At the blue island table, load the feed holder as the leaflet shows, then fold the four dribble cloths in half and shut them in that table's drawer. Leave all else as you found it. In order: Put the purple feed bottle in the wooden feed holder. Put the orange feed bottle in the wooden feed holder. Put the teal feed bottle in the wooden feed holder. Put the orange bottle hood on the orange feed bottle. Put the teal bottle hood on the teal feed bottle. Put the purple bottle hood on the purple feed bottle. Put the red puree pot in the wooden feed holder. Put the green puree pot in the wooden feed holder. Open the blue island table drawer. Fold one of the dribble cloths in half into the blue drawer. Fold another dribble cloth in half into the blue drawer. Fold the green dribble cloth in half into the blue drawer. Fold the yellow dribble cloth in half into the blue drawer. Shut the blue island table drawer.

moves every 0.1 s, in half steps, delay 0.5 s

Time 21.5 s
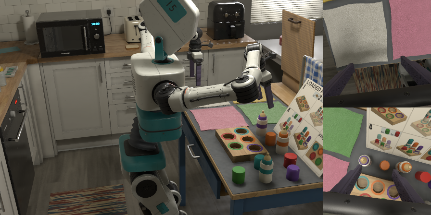C525 R613681647526596511528504404084e571630566 L542692753500600500517500402128e475625788

hold
hold
hold
R501498502500500500500
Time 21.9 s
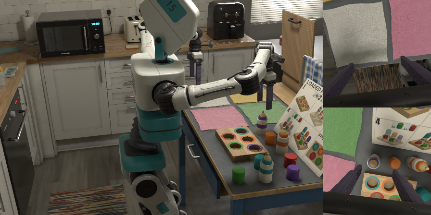C525 R615689659504600502520501402084e578632589 L542692753500600500517500402128e475625788

hold
R500514500500500500494
R500542500
R502560499
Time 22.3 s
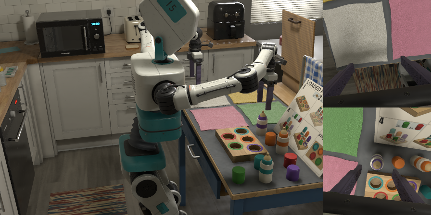C525 R615690661500600500518500402084e578633597 L542692753500600500517500402128e475626788

R502562499
R500562500
R500564500
R500556500
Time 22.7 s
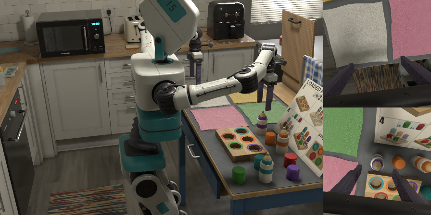C525 R615693662500600500518500402084e579634597 L542692753500600500517500402128e475626788

R500542500
R500532500
R500530500
R500524500
